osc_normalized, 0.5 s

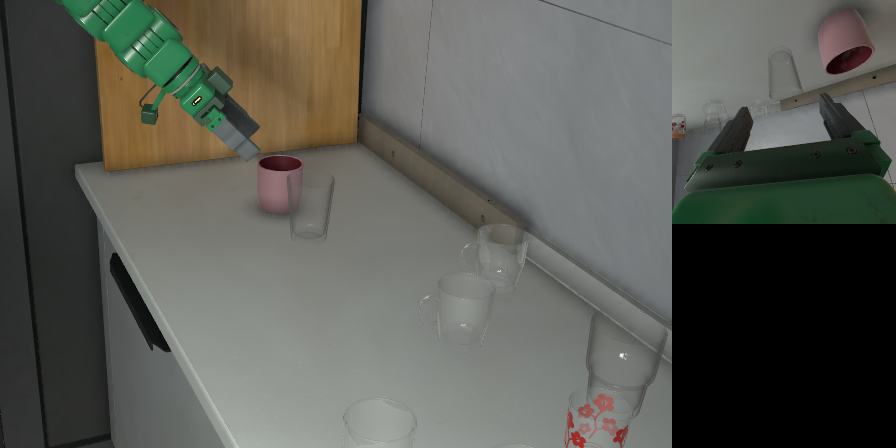R 460 651 172, 65 29 -70, -41 91 0, 94. Camera 1037 -614 674, -29 86 -42, 94 34 5

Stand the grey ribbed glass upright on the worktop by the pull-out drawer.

done
